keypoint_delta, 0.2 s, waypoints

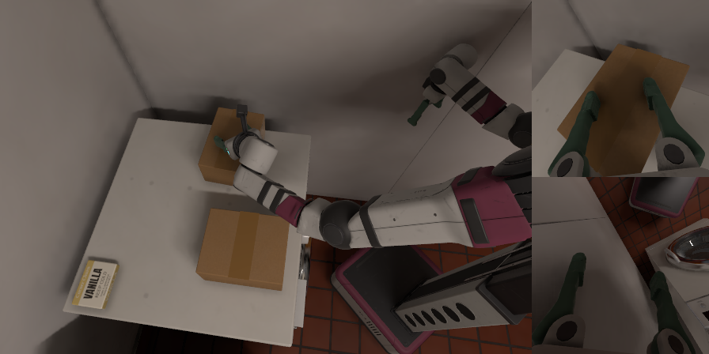R 479 829 648, 0 100 0, -80 0 -60, 100. L -110 734 505, -38 63 68, 87 0 49, 70. Camera 1700, -2 89 46, 100 3 0

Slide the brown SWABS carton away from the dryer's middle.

R499501502500499499500499499 L524508509515504500503504503
